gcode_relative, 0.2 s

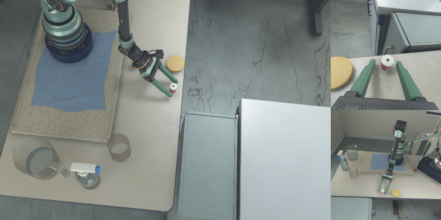R 408 -150 26, 72 -26 -65, -26 -96 11, 52. Camera 383 -712 1166, 1 38 -92, 99 9 5

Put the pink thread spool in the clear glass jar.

G91 G1 X0.0 Y0.0 Z0.0 A0.0 B0.0 C0.0 S12.0
